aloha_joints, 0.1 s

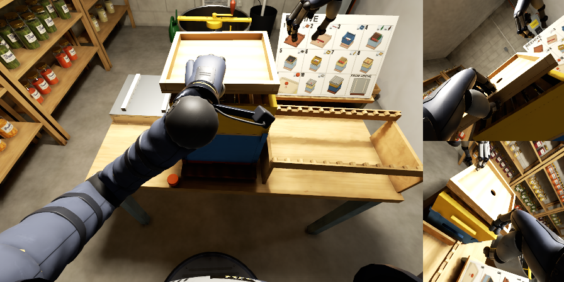R joints 106 43 -93 60 127 -80 -70, 639 -264 448, 18 -2 -98, 9 100 0, 36, tips 15 22 125, 23 72 126, 6 72 125, -10 40 66, -22 39 60. L joints 44 4 -52 128 -16 -99 42, 504 -28 400, 59 -9 -80, -79 12 -60, 12, tips 16 -34 123, 20 -61 126, 4 -61 125, -12 -63 121, -27 -57 109. Torso joints 700. Base. Camera 124 -3 702, 59 -2 -81, -4 -100 0
[0.759, 0.069, -0.916, 2.241, -0.277, -1.733, 0.736, 0.13, 0.016, -0.034, 0.123, 0.020, -0.061, 0.126, 0.004, -0.061, 0.125, -0.012, -0.063, 0.121, -0.027, -0.057, 0.109, 1.853, 0.753, -1.616, 1.050, 2.208, -1.394, -1.224, 0.37, 0.015, 0.022, 0.125, 0.023, 0.072, 0.126, 0.006, 0.072, 0.125, -0.010, 0.040, 0.066, -0.022, 0.039, 0.060, 0.700, 0.000, 0.000, 0.000]

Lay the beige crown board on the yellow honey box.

[0.748, 0.060, -0.947, 2.228, -0.313, -1.712, 0.754, 0.00, 0.016, -0.062, 0.111, 0.020, -0.040, 0.117, 0.005, -0.050, 0.121, -0.012, -0.061, 0.121, -0.027, -0.056, 0.109, 1.853, 0.756, -1.616, 1.054, 2.208, -1.393, -1.222, 0.37, 0.015, 0.022, 0.125, 0.023, 0.073, 0.126, 0.006, 0.072, 0.126, -0.010, 0.040, 0.066, -0.021, 0.039, 0.060, 0.700, 0.000, 0.000, 0.000]
